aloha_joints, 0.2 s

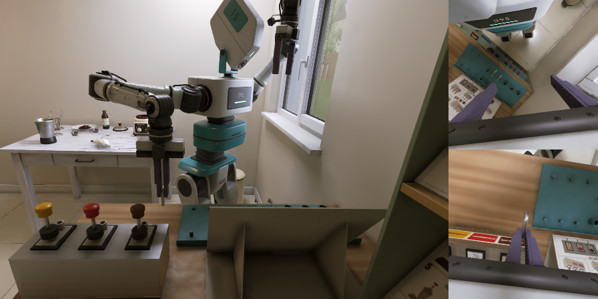R joints 73 121 -77 122 95 -83 53, 222 -532 178, 3 -3 -100, 77 64 1, 8. L joints 144 13 -88 74 -40 114 -107, 320 40 546, 0 0 -100, 0 100 0, 128. Torso joints 394. Base. Camera 720 -933 539, -54 78 -33, 81 59 5
[2.514, 0.227, -1.543, 1.284, -0.692, 1.997, -1.867, 1.00, 1.277, 2.107, -1.338, 2.137, 1.658, -1.446, 0.925, 0.07, 0.394, 0.000, 0.000, 0.000]

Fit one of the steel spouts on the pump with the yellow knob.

[2.514, 0.226, -1.543, 1.283, -0.692, 1.998, -1.867, 1.00, 1.287, 2.162, -1.329, 1.997, 1.699, -1.485, 0.732, 0.00, 0.393, 0.000, 0.000, -0.001]
